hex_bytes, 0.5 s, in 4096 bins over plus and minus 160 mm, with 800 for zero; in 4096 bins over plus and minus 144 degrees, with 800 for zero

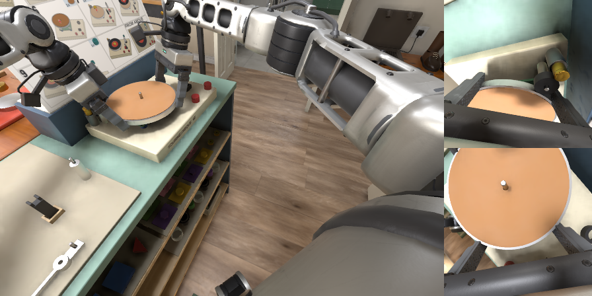R -148 313 491, -27 94 -20, -60 0 80, 110. L -266 313 401, 27 94 20, -60 0 80, 110. Base. Head -32 48. Camera 391, 0 74 67, 100 0 0

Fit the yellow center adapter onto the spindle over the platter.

7A47F97DA8008008000008598027E0800800800007800800800800800
